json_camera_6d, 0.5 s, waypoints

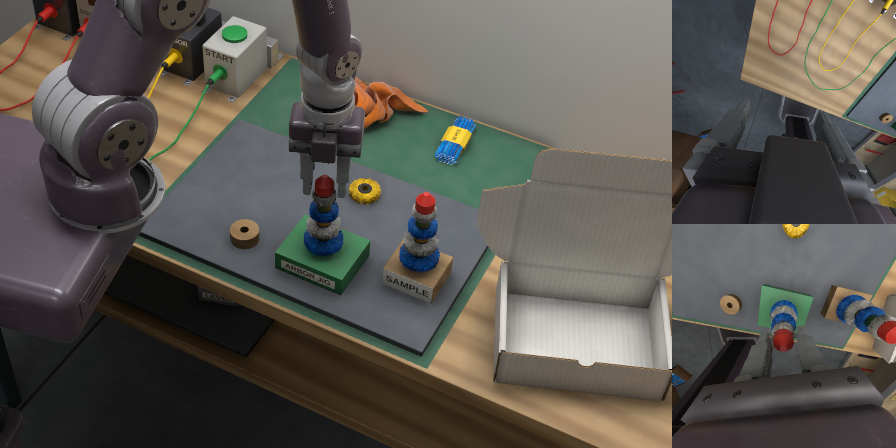R -15 -56 1541, -3 71 71, 100 9 -5, 36. L -560 -378 1636, -3 70 71, 96 22 -18, 94. Base. Camera 1229, 3 -70 -71
{"right": {"position": [-0.015, -0.056, 1.541], "rotation": [0.095, -0.703, 0.705, 0.995, 0.088, -0.046], "gripper": 0.036}, "left": {"position": [-0.560, -0.378, 1.636], "rotation": [0.285, -0.675, 0.680, 0.958, 0.221, -0.183], "gripper": 0.094}, "base": [0.000, 0.000, 0.000]}

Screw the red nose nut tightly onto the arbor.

{"right": {"position": [-0.015, -0.056, 1.540], "rotation": [-0.836, -0.405, 0.370, 0.548, -0.584, 0.599], "gripper": 0.036}, "left": {"position": [-0.560, -0.378, 1.636], "rotation": [0.285, -0.676, 0.680, 0.958, 0.220, -0.183], "gripper": 0.094}, "base": [0.000, 0.000, 0.000]}
